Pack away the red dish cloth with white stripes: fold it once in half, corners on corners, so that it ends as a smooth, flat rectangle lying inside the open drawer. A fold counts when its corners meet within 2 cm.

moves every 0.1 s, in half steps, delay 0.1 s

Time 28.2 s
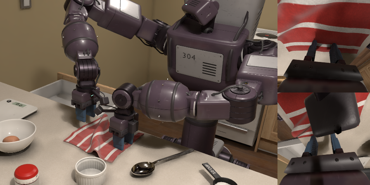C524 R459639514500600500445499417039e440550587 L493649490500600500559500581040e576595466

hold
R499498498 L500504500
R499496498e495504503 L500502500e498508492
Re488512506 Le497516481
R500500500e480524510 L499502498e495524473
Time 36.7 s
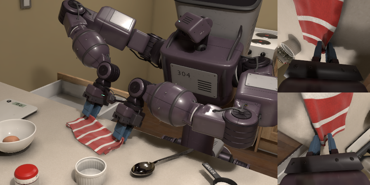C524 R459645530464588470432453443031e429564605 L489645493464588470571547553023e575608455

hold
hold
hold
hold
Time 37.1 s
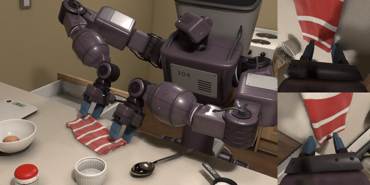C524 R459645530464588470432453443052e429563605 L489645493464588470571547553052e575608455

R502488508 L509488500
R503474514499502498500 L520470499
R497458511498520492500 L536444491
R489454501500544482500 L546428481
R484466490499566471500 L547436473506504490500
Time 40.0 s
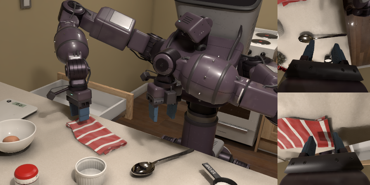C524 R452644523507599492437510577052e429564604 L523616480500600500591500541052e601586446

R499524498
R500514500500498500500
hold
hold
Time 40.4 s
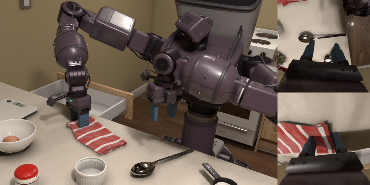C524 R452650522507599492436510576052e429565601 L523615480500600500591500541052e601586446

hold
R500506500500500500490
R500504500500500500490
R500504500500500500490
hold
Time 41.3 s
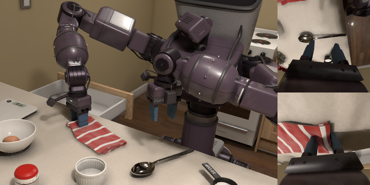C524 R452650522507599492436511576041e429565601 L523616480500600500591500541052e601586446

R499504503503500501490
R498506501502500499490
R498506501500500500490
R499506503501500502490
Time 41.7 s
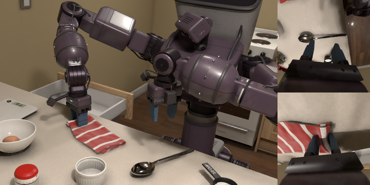C524 R452649522507599492436511576024e429565601 L523616480500600500591500541052e601586446

R499506503503500501490
R499506503503500501490
R497506504502500499491
R497506504500500500492
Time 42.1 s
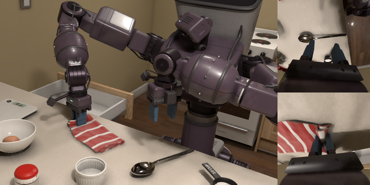C524 R452649522507599492436511576016e429565601 L523616480500600500591500541052e601586446

R499506503501500502492
R499506503503500501492
R499508503503500501495
R499508503502500499495
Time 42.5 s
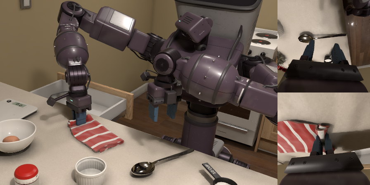C524 R452649522507599491436511576010e429565601 L523616480500600500591500541052e601586446

R499506503500500500495
hold
R499508503503500501495
R499508503503500501495
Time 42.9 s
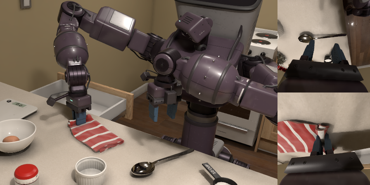C524 R452649522507599491436511576009e429565602 L523616480500600500591500541052e601586446

R499508503502500499495
hold
hold
R499508503501500502500
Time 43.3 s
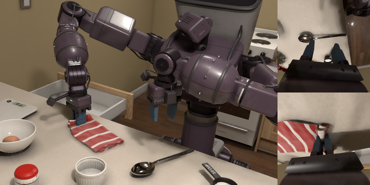C524 R452649522508599492436511576009e429565601 L523616480500600500591500541052e601586446

hold
hold
R504464503502498499500
R508420503503496496500
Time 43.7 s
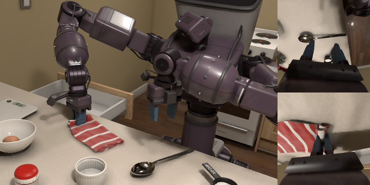C524 R452649522507599491436511576009e429565601 L523616480500600500591500541052e601586446

R512390501501494497500
R513388503502492495500
R513390503502492495500
R511392503502492495500 L499504498
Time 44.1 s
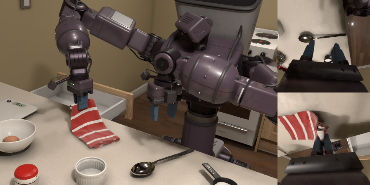C524 R454633522509599492434512574008e430561608 L523615480500600500591500541052e601586446

R518392513503492496500
R522400529502492495500
R528424555502490495500
R532454580502488495500
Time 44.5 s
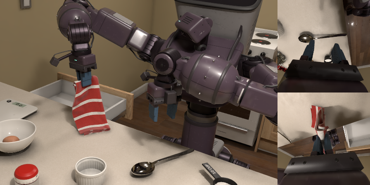C524 R457608526513599494430513571008e432558613 L523615479500600500591500541052e601586446

R537486598502488495500
R538510604503490494500
R535526606503490494500
R530534606503488494500e508566593
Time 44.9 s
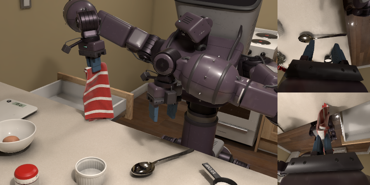C524 R464603544516599496426515565008e431565629 L523616479500600500591500541052e601586446

R518542605502490495500e517572602
R503548602500494496500
R482558592496496497500
R464566584496498497500
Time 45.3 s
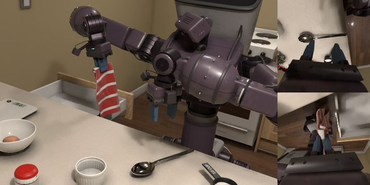C524 R468611565520598497423517561008e434580649 L523615480500600500591500541052e601586446

R451570575496500497500e560578599
R443570568496500500500e566566588
R436568564494500501500e568560575
R433566562494500501500e567556569
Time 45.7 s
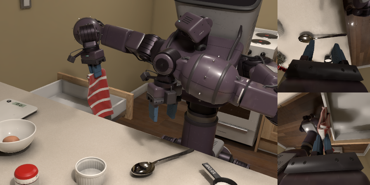C524 R460623579521598494423521560008e446596669 L523616479500600500591500541052e601586446

R430564561494500501500e563548553
R430562561494500501500e560540546
R429564559494500501500
R430564556494500501500
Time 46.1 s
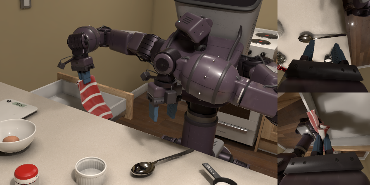C524 R447636592521597490423523559008e459607681 L523615480500600500591500541052e601587446

R435566556494500501500
R437570553
R441574546
R443576543
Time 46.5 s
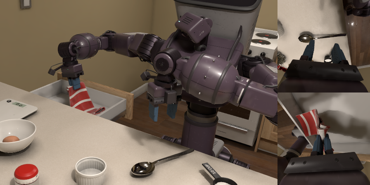C524 R433649603521597485423526558008e467613685 L523615480500600500591500541052e601586446

R447576541
R450576542
R450574539
R450570539
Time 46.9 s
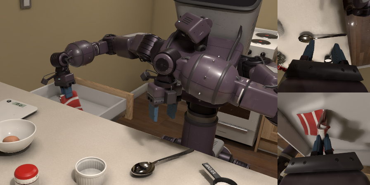C524 R420667613521597485423526558008e468617685 L523616480500600500591500541052e601586446

R457558534
R461546529
R463536528
R463530528
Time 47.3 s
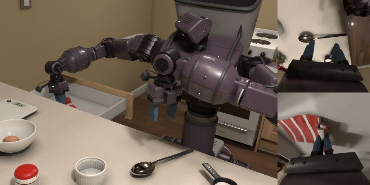C524 R411679620521597485423526558008e467621683 L523616480500600500591500541052e601586446

R476518519
R490506507
hold
hold
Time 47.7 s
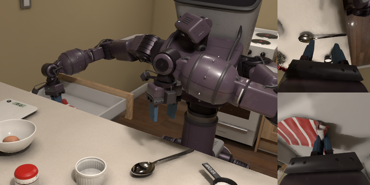C524 R406683624521597485423525558008e465623682 L523616480500600500591500541052e601586446

R500500500500500500540
R500500500500500500540
R500500500500500500540
R500500500499500498540
R500500500499500498530
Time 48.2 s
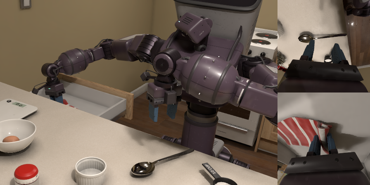C524 R406683624520597485423525559030e465622682 L523616479500600500591500541052e601586446

hold
hold
hold
R500498500
R495484503
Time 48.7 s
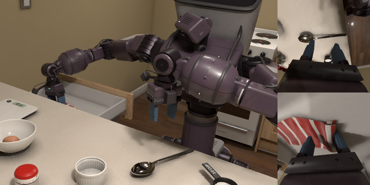C524 R406683624521597485423526559060e465623682 L523616480500600500591500541052e601586446

R489466506
R488442506
R492426502501500502500
R503414489502498504500
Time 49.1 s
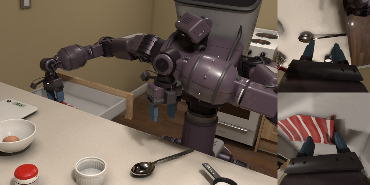C524 R404675625521597485423526559060e465619682 L523616480500600500591500541052e601586446

R517412476504496507500
R530414462508494512500e499466507
R539416453512490514500
R542418447511490517500
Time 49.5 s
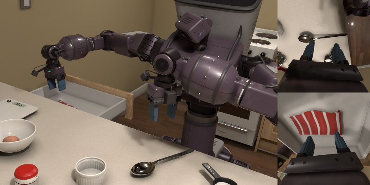C524 R408657619515598489420518557060e465612684 L523616479500600500591500541052e601586446

R542420447511490517500
R543420444511490517500
R541426449510490515500
R526452468507494510500
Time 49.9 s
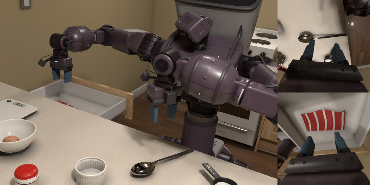C524 R417640608503600498415503552060e462604684 L523616479500600500591500541052e601586446

R510482488
hold
hold
hold
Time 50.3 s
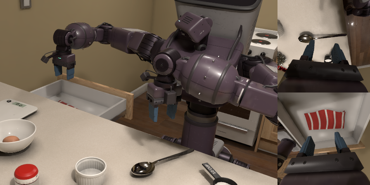C524 R419636606500600500414500550060e460602682 L523616480500600500591500541052e601586446

hold
hold
hold
hold
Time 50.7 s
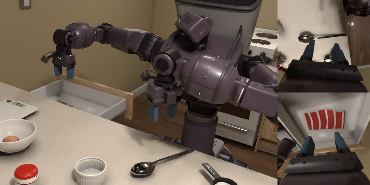C524 R419636606500600500414500550060e460602682 L523616479500600500591500541052e601586446

hold
hold
hold
hold
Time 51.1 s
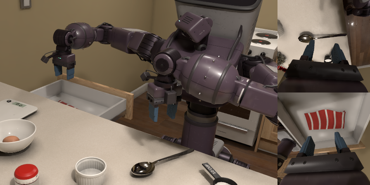C524 R419636606500600500414500550060e460602682 L523616479500600500591500541052e601586446

done
